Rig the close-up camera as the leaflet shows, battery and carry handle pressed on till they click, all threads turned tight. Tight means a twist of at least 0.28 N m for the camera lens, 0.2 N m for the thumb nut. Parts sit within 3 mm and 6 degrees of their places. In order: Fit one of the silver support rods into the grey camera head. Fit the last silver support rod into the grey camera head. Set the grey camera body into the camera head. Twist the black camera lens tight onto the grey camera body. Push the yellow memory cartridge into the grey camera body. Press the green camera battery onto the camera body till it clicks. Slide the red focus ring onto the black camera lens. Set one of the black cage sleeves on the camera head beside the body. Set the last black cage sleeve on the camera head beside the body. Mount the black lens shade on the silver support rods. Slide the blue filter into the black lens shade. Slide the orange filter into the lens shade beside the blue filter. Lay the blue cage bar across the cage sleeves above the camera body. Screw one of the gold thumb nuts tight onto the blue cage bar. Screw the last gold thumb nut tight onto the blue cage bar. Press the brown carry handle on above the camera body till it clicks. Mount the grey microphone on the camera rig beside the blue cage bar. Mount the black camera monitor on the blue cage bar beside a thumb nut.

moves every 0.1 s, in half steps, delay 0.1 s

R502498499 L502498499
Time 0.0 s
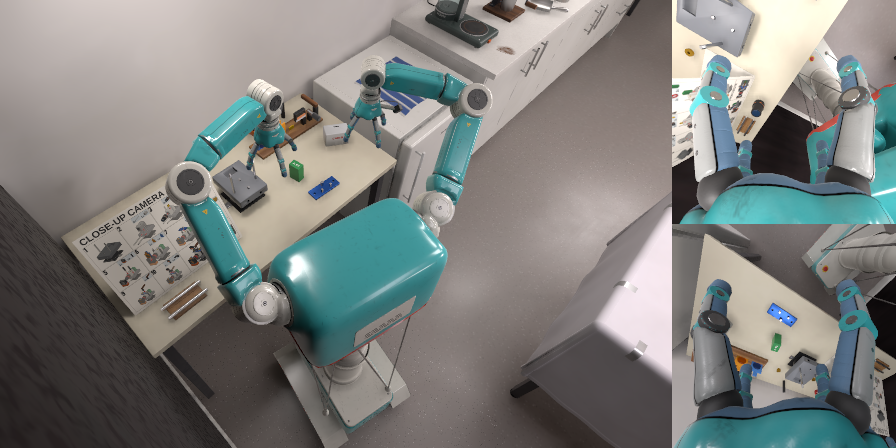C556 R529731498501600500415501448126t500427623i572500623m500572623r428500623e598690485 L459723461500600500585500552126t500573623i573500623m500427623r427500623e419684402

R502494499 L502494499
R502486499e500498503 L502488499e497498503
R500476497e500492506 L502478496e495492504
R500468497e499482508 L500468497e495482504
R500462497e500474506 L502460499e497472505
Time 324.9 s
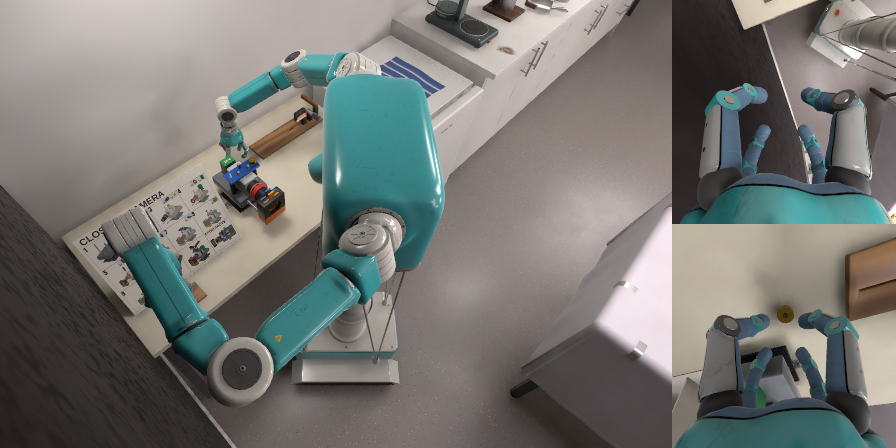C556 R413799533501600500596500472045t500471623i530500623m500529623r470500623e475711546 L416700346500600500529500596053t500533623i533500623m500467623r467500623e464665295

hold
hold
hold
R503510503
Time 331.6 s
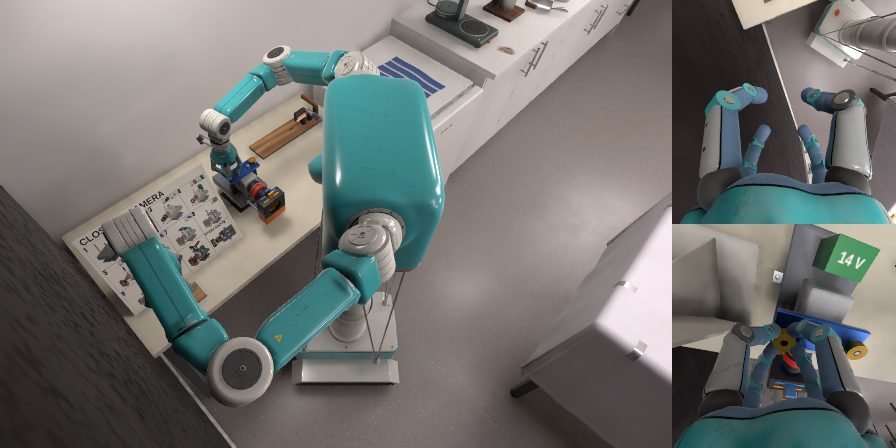C556 R417768483501600500597499526018t500486622i514500623m500518622r483500622e462702539 L416700346500600500529500596053t500533623i533500623m500467623r467500623e464665295

hold
R501502499
R503506500499500499500
R503504500
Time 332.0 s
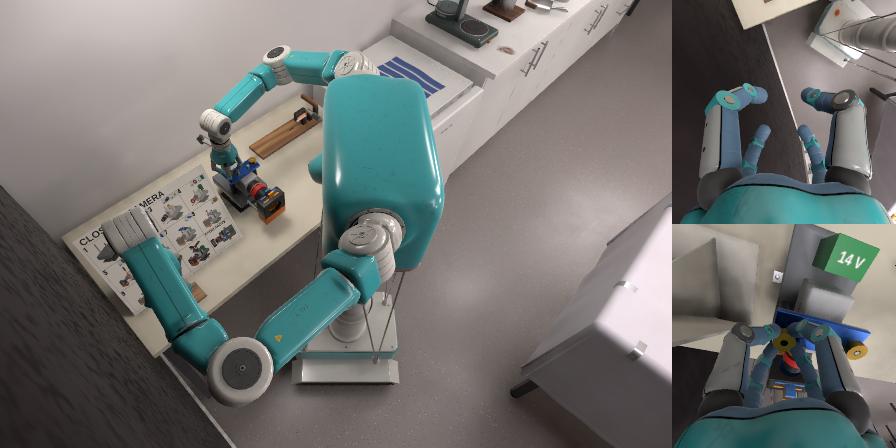C556 R417768483501600500597499526018t500486622i514500623m500518622r483500622e462702539 L416700346500600500529500596053t500533623i533500623m500467623r467500623e464665295

hold
hold
R504500498500548500500
R504500501500596500500
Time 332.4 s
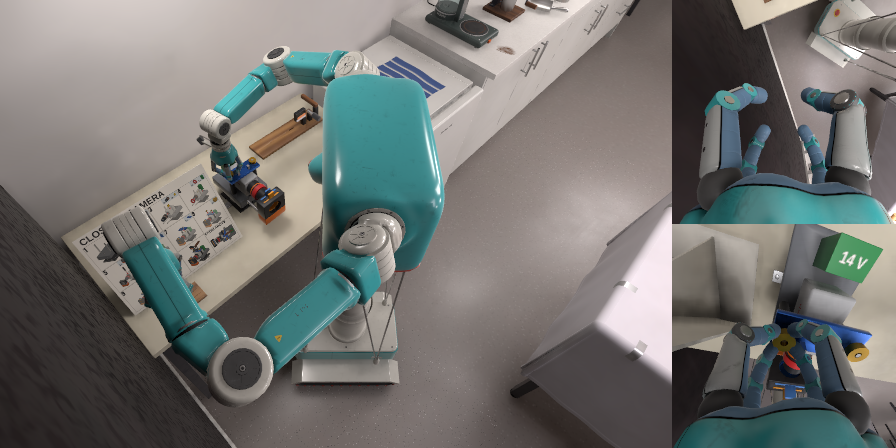C556 R417769484501600500597499522018t500486623i514500623m500517622r483500622e462703539 L416700346500600500529500596053t500533623i533500623m500467623r467500623e464665295

R504498501500616500500
R506500500500618500500
R506500500499618499500
R506498500499616499500
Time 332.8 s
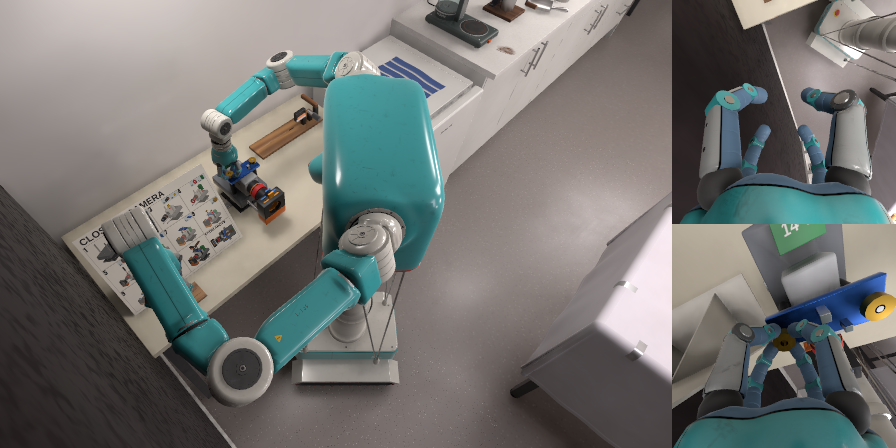C556 R418769484500600499587499451018t500486623i514500623m500517622r483500622e465707539 L416700346500600500529500596053t500533623i533500623m500467623r467500623e464665295

R506498500499618499500
R506500500500618500500
R507500498500616500500m501478487r521499487
R506500497500618500500
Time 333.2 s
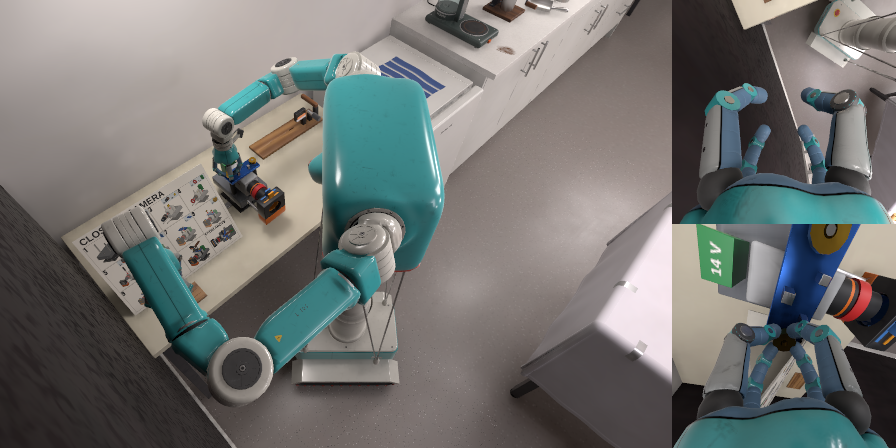C556 R418769484499600498521498402018t500486623i514500623m500518623r482500623e468712538 L416700346500600500529500596053t500533623i533500623m500467623r467500623e464665295

R506500497499618499500
R506498497499618499500m501478488
R506498497500616500500
R506498497500616500500
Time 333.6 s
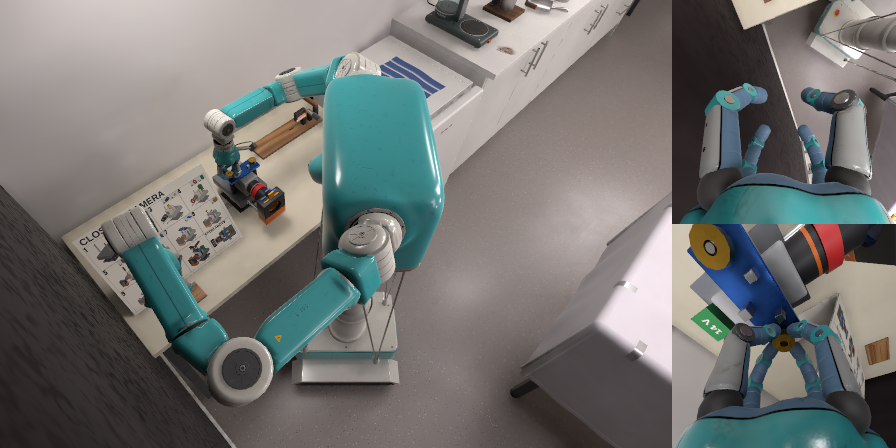C556 R418769483498600499439498421018t500486622i514500623m500518622r482500622e470719535 L416700346500600500529500596053t500533623i533500623m500467623r467500623e464665295

R503498497500618500500
R503498497499618499500
R503498497499618499500e507522479
R503498497501616499500e498504493
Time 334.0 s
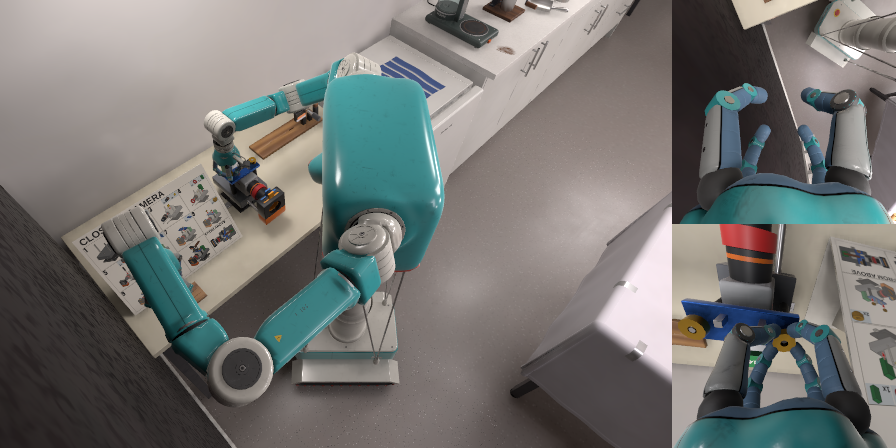C556 R418769483498600500400498494018t500486622i514500623m500518623r482500622e473726530 L416700346500600500529500596053t500533623i533500623m500467623r467500623e464665295

R503498497501616499500e493494499
R501498499500618500500e493492502
R501498499500618500500e497498497
R501498499499616499500e497500497
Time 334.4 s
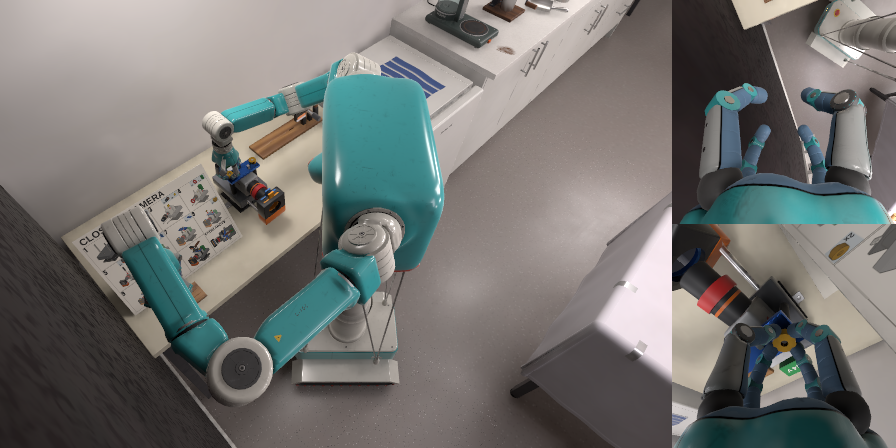C556 R418769483499600502430498572018t500486622i514500623m500518623r482500622e472726529 L416700346500600500529500596053t500533623i533500623m500467623r467500623e464665295

R501498499499616499500t500514492i477500485m501478487r520500489e497498500
R503498500500618500500e503508491
R503498500500618500500
R503498500499610499500
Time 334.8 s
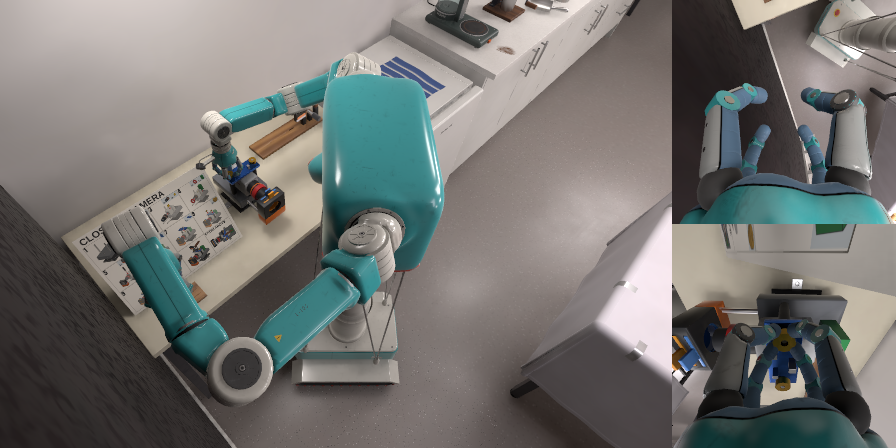C556 R417769483500600501509499600018t500486623i514500623m500518622r483500622e472726528 L416700346500600500529500596053t500533623i533500623m500467623r467500623e464665295

R503498500499570499500
hold
hold
hold
